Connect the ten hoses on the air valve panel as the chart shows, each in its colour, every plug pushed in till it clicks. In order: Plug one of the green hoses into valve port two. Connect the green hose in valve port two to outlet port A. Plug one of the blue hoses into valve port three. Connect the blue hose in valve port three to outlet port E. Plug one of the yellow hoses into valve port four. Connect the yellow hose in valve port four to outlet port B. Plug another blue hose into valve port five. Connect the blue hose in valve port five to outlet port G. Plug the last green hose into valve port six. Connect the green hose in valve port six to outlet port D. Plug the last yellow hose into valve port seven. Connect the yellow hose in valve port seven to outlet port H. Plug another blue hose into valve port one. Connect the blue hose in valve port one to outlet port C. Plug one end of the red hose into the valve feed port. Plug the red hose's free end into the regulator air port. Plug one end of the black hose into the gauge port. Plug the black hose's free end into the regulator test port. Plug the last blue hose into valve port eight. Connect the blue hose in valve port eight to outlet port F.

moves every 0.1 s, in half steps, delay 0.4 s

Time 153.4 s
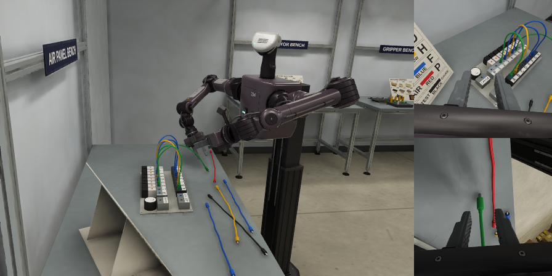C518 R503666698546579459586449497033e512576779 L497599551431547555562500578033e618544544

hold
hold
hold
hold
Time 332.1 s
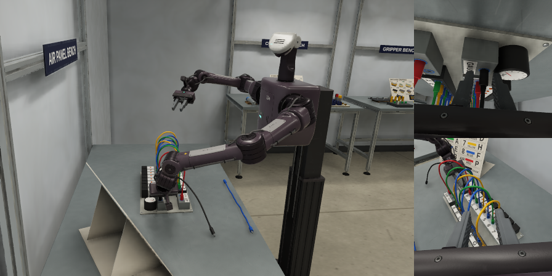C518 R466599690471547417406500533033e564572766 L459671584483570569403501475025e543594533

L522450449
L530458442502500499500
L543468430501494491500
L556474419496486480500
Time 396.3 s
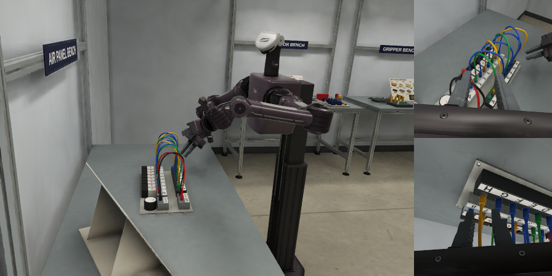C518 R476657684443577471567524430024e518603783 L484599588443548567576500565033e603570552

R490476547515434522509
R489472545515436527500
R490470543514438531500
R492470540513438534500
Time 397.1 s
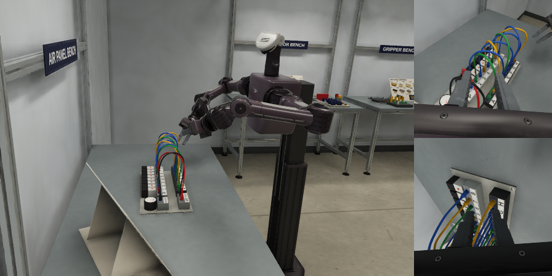C518 R471646704460571442576560522033e540580805 L485599588443547567576500565033e603570552

R489460533508446546500
R491460532507450548500
R491458532507450550500
R491456530508452552500
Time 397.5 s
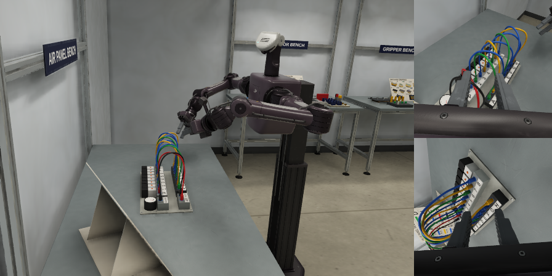C518 R469638712467565432537576554033e547574808 L485599588443547567576500565033e603570552

R490454528507454555500
R490454528507456556500
R488452529507458556500
R489450526510460558500
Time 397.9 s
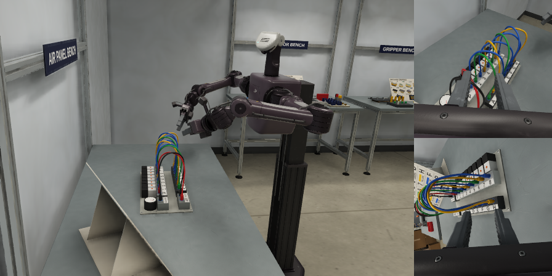C518 R466629719471557423485576563033e552571810 L485599588443548567576500565033e603570552

R489450526510464560500
R490448528512466559500
R490446528517468560500
R489448526517474553500
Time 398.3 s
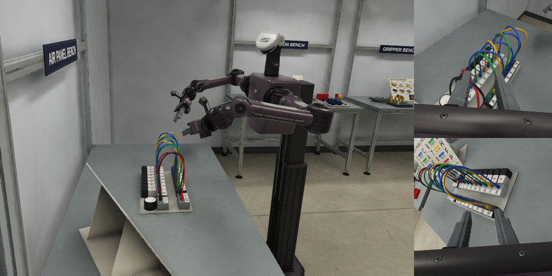C518 R463618725474550418435554554033e554569810 L485599588443548567576500565033e603570552

R489450524514480546500
R491456519509488529500e498506501
R493464517502494512500
R497478509
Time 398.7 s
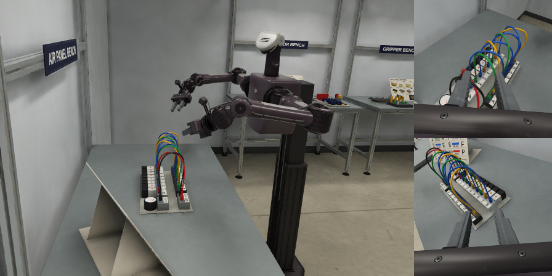C518 R461607731472548417409514539033e557567810 L485599588443548567576500565033e603570552

R501494504
hold
hold
hold
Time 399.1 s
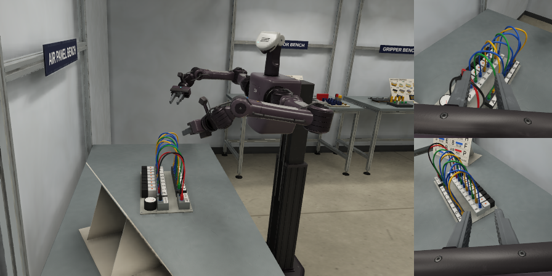C518 R459599735470547417406499533033e557567810 L485599588443548567576500565033e603570552

hold
hold
R502500499
hold
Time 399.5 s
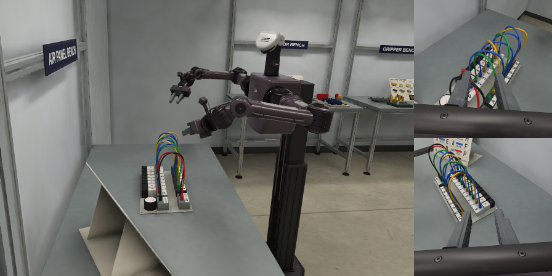C518 R459599735470547417406500533033e557567810 L485599588443548567576500565033e603570552

hold
hold
hold
hold
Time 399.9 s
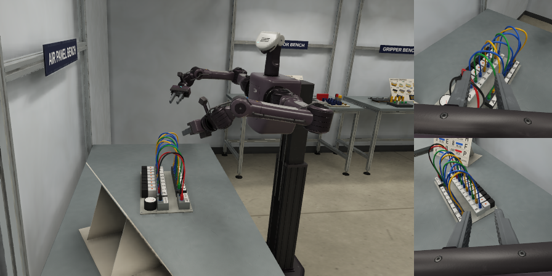C518 R458599735470547417406500533033e557567810 L485599588443548567576500565033e603570552

done
